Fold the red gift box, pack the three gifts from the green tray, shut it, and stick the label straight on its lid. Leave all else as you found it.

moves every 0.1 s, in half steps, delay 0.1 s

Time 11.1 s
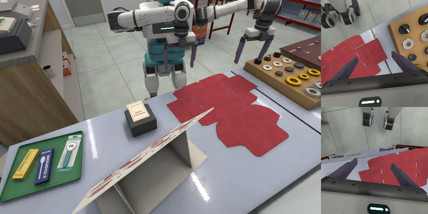C547 R524618431500600500599500514128e451563446 L622620445500600500599500514128e640564517

hold
B500500496
B500500484
B500500469
L498500498 B500500455
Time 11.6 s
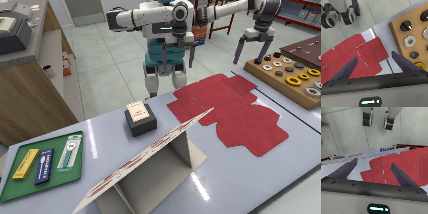C547 R520618431500600500599500511128e449563447 L619620441500600500599500511128e640564514

R498500500 L498500498 B500500444
R498500500 L498500498 B500500436
R498500500 B500500431
B500500431
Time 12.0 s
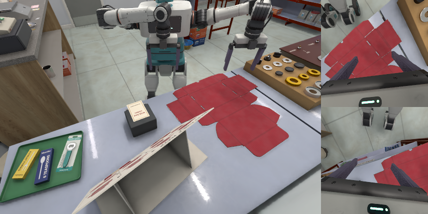C547 R500618430500600500600500493128e434563458 L599620423500600500600500493128e633564493

B500500435
L500500500 B500500442
B500500452
B500500465
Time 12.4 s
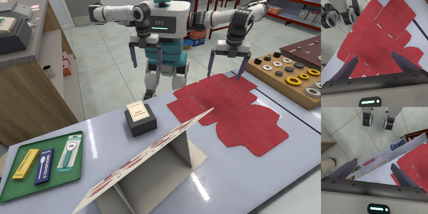C547 R477619434500600500596500472128e417563477 L572620406500600500596500473128e619564464

L502500502 B500500480
R502500500 B502500493
L504500500 B511500500
R502500498 B525500501
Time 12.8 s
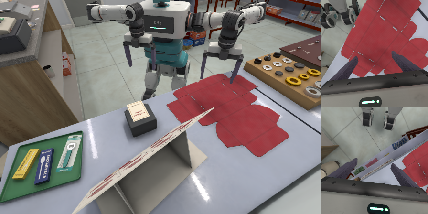C547 R474618435500600500595500469128e415563480 L567620404500600500595500469128e616564460

B539500501
B550500501
B556500500
B558500500
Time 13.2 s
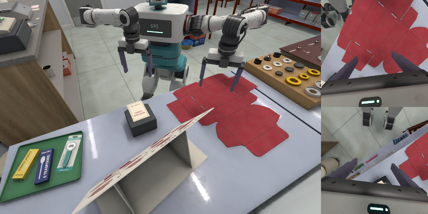C547 R467618414500600500595500469128e408563459 L561620383500600500595500469128e610564440

B556500500
B550500501
B540500500
B527500500
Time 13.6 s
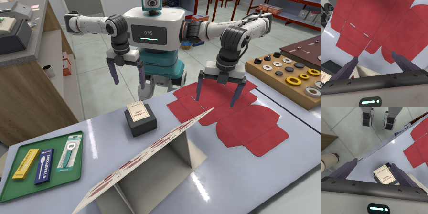C547 R461619394500600500595500469128e403563441 L555620363500600500595500469128e604564422

B513500500
B502500504
B498500511
B499500520
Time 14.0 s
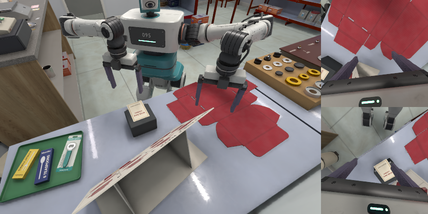C547 R460618389500600500595500470128e401563434 L555620359500600500595500470128e602564415

L502500500 B500500530
B501500539
R502500500 L502500502 B501500548
R502500500 B500500555
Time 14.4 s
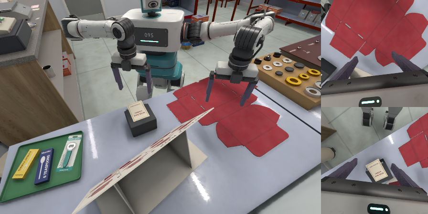C547 R471618386500600500598500480128e406563426 L568620366500600500598500480128e609564426

R502500500 B500500561
B500500567
B500500572
L502500502 B500500575
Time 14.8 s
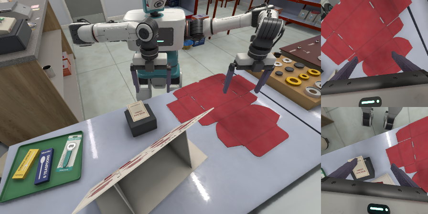C547 R493619384500600500600500500128e421563411 L592620384500600500600500500128e619564449

B500500577
B500500579
B500500579
B500500577
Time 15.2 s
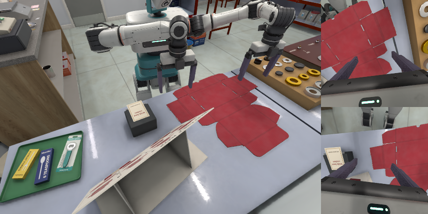C547 R520618388500600500597500524128e443563397 L616620411500600500597500524128e627564480

B500500574
R500500500 B500500571
B500500566
B500500559
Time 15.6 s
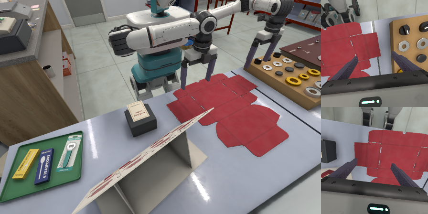C547 R546618398500600500588500547128e472563387 L633620445500600500588500547128e625564519

L498500498 B500500552
B500500545
B500500537
B500500528
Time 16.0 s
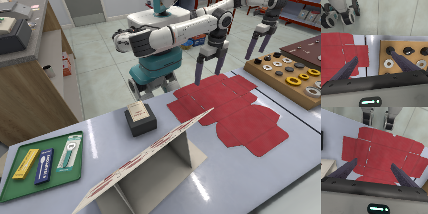C547 R559618406500600500581500559128e488563385 L638620465500600500581500559128e621564537

R498500498 L500500498 B500500519
B500500509
L500500498
L500500498
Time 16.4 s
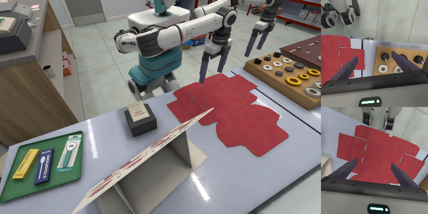C547 R562618409500600500578500562128e491563385 L639620470500600500578500562128e619564541

hold
hold
R478516463498504496460 L489514453496504500460
R458532426496508494460 L479528405492508498460
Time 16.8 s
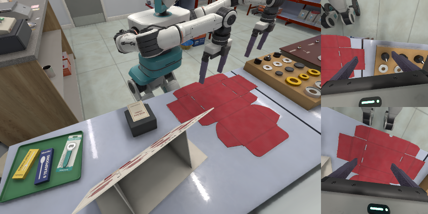C547 R561619408500600500579500562128e491563385 L639620468500600499579500562128e619564541

R449538409494510492460 L476532385492508496460
R451536413494508492460 L478530387490508499460e504488420
R451534415494508492460 L476530389488508499460e500492420
R451538415494510492460 L476532387488508497460e496498420
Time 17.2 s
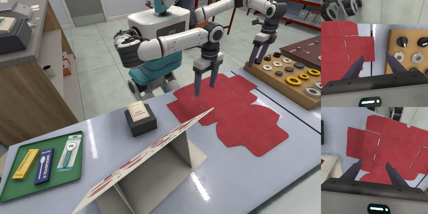C547 R550627388506600495583497556078e475568376 L634627444501600493583503556072e621561525

R453544414494510492460 L480536387488508497460e493506418
R461550418496510492460 L486542393488508499460
R480564427496508492472 L503564412488508497477
R497574442494508494500 L520578435490508497500
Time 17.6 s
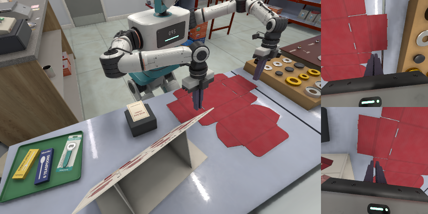C547 R541637370512599491586494550000e459574371 L630637420501599486586506551000e619563506

R504548468496506496500 L520554465492506498500
R501516490
L502498500498500498500
hold
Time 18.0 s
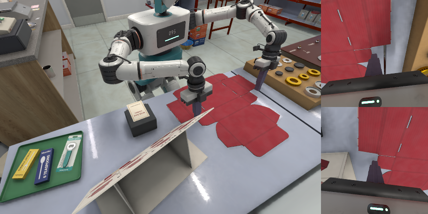C547 R541646364514598488588493548000e457580370 L633646414502598482588507547000e620569500

R500502500 L502504500
R500520500 L500522500
R500540502 L500540500e502510496
R502538502 L500538500
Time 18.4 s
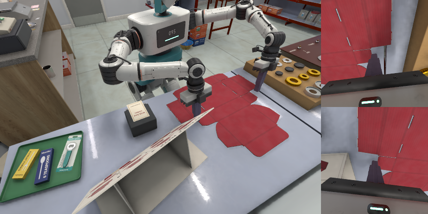C547 R541649364514598488588493548000e457581370 L633649414502598482588507548000e620570500

R502522500 L498520500
R506510504 L494508496
R512502507 L488502493
R512494507 L488494493
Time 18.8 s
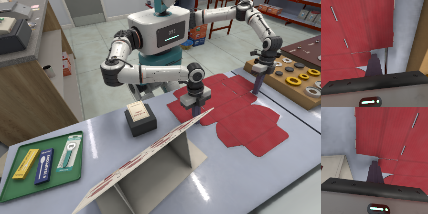C547 R542653364514598488588494547000e458583370 L632653413503598482588506548000e620571498

R510484505 L492484494
R512468507 L488468493
R515460509 L483460491
R521460513502498496500 L479460489498500504500
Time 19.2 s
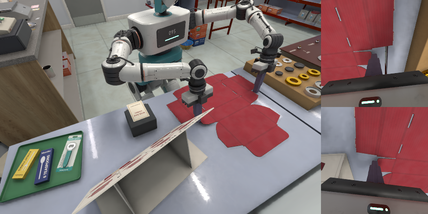C547 R543647365513598487588494547000e459580370 L631647413504598482588506548000e619569498

R525462515504498494500 L477464487496500506500
R529466516505500490500e502486502 L473468485495502510500
R531470518505500488500e502488502 L469472482493502512500
R543472524507498486500e506496502 L457474476493500514500
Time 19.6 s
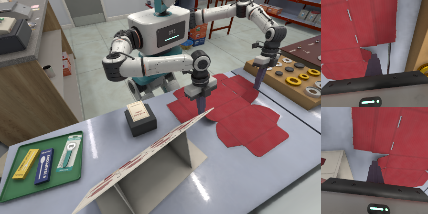C547 R547640367517598489588490547000e460578371 L627640411499598480587510547000e619567499

R554476529511498483500e514500501 L446476471491500517500e496494494
R560488533511500481500 L440488467491500519500e498502492
R560500533509500483500 L440500467491500519500e499508490
R560516533507500488500 L442516469493500514500
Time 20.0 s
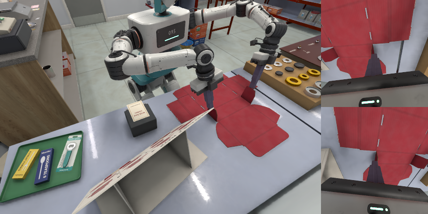C547 R560635374531595496585474546000e464577371 L615635404486595472585526546000e618567497

R558528531505500490500 L444526469495500510500
R550540527 L450540473498500506500
R541550522 L459550476
R533558518 L467558482
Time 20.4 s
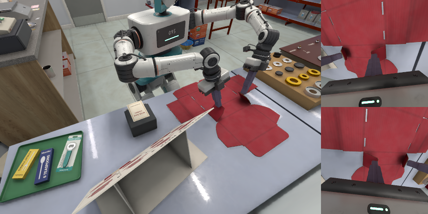C547 R570641379535594499584469545000e470580372 L605641398482594470583531546000e618569494

R525554515 L473554487e495516480
R514536507 L486538493e495506486
R504508504 L494510498e498498494
R495466510502500504500 L495466512504500498500
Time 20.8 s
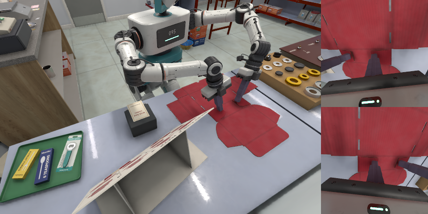C547 R574650382535594499584470545000e476585373 L600650396482594470584531546000e617572490

R481434521502498508500 L494432528508502496500
R456432533501498510500 L497430554510502495500
R434452540501500512500 L504452578510502495500
R422472544503498512500 L507472590510502495500
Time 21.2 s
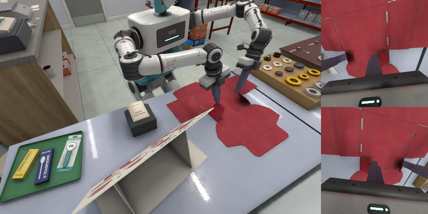C547 R567638387529596500585474546000e475579373 L599638405484596476585526546000e617566494

R414484545503498512500 L509484596512500495500e512480567
R410498543501500512500e452484495 L511498598512500495500e512488567
R410510543501500512500e454488495 L513510597512502495500e512498569
R412520541503498512500 L515522597512502495500e510506566
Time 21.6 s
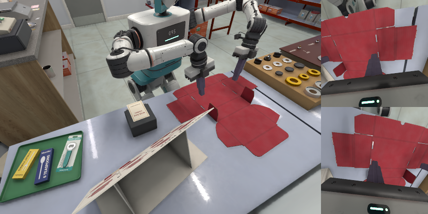C547 R548635397521598500587481546000e465575372 L601635426488598483586519548000e620562509

R412528539503498514500 L515528593512502497500e508510564
R412532539503498514500 L515530591512502495500
R414530539503498512500 L515530591512502495500
R414530539503498512500 L515530593512502495500
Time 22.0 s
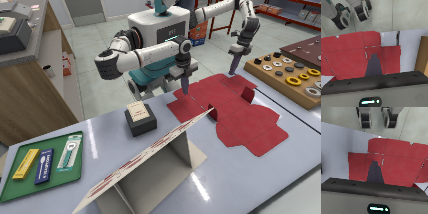C547 R527642407512599502587489547000e452576371 L605642449492599492587511548000e622565528

R420528535503500512500 L515526585510500495500
R451518521502500508500 L509516554508500498500
R484506507
L500502500
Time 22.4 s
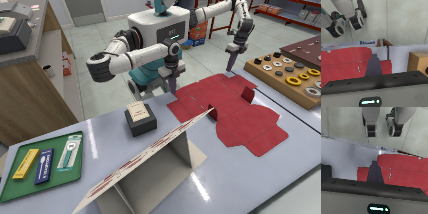C547 R516646411507600503588492547000e446578371 L607646461494600497588507548000e621569537

L500502498500500500500
L500500500
hold
R500504500 L500504500
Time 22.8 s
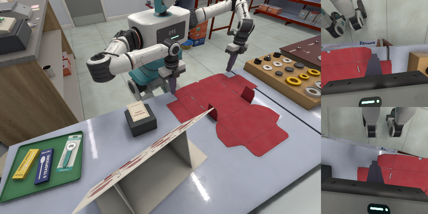C547 R516646411506600503588493548000e447578371 L607646461494600497588507548000e622569537

R500524500 L500524500
R500544500e506514500 L498544500
R498540500 L498540500
R500522502 L498522500
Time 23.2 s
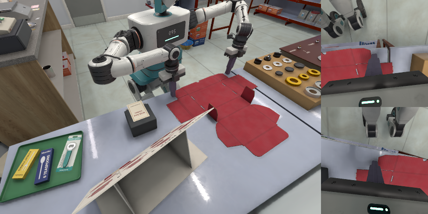C547 R516653411506600503588493548000e447581370 L607653461494600497588507548000e622571536

R506508506 L494508496
R512504507 L488502493
R512496507 L488494493e498486492
R510484505 L490484495e498490500
